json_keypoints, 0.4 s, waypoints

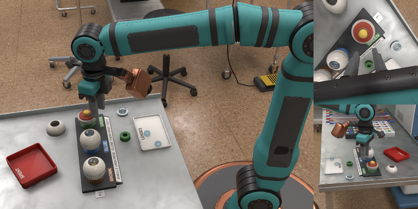R 462 -337 943, 0 1 -100, -81 -59 0, 31. Camera 807 457 1655, -45 -64 -63, -82 57 1
{"arm": {"points": [462.3, -337.9, 1063.3, 483.1, -321.8, 943.4, 441.6, -352.1, 943.2]}}

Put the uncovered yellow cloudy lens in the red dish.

{"arm": {"points": [484.5, -374.4, 1060.8, 505.7, -359.0, 940.9, 463.8, -388.8, 940.7]}}
